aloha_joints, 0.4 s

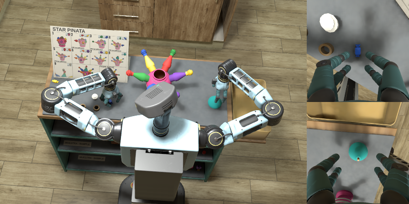R joints 127 69 -124 114 -79 86 36, 425 -306 985, 0 0 -100, -100 -8 0, 84, tips 19 -50 131, 19 50 131, -19 49 131, -19 -50 131. L joints 115 70 -123 128 -90 77 4, 378 260 911, 0 0 -100, 62 -78 0, 34, tips 19 25 131, 19 -26 131, -19 -25 131, -19 25 131. Torso joints 676. Base. Camera -635 45 2566, 53 -1 -85, 5 -100 4
[2.004, 1.226, -2.153, 2.226, -1.565, 1.344, 0.061, 0.31, 0.019, 0.025, 0.131, 0.019, -0.026, 0.131, -0.019, -0.025, 0.131, -0.019, 0.025, 0.131, 2.209, 1.211, -2.162, 1.997, -1.374, 1.495, 0.633, 0.75, 0.019, -0.050, 0.131, 0.019, 0.050, 0.131, -0.019, 0.049, 0.131, -0.019, -0.050, 0.131, 0.676, 0.000, 0.000, 0.000]

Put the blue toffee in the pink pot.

[1.922, 1.219, -2.142, 2.213, -1.624, 1.304, 0.068, 0.28, 0.019, 0.023, 0.131, 0.019, -0.024, 0.131, -0.019, -0.024, 0.131, -0.019, 0.024, 0.131, 2.208, 1.211, -2.162, 1.998, -1.375, 1.494, 0.633, 0.75, 0.019, -0.050, 0.131, 0.019, 0.051, 0.131, -0.019, 0.050, 0.131, -0.019, -0.050, 0.131, 0.677, 0.000, 0.000, 0.000]
